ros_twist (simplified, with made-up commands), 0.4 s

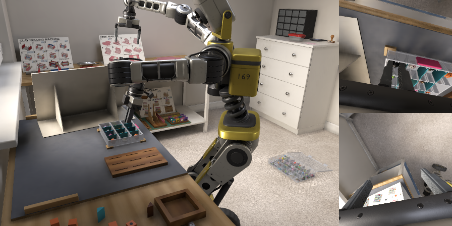R 586 -317 333, 15 0 -99, -88 -45 -13, 110. L 414 111 44, 24 20 -95, -64 76 0, 14. Base. Camera -73 1189 551, 24 -90 -37, -96 -27 1

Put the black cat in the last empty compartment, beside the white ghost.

right_twist: {linear: {x: 0.000, y: 0.000, z: 0.000}, angular: {x: 0.00, y: 0.00, z: 0.00}}
right_gripper: {position: 0.110}
left_twist: {linear: {x: 0.000, y: 0.000, z: 0.000}, angular: {x: 0.00, y: 0.00, z: 0.01}}
left_gripper: {position: 0.029}
cmd_vel: {linear: {x: 0.000, y: 0.000}, angular: {z: 0.000}}
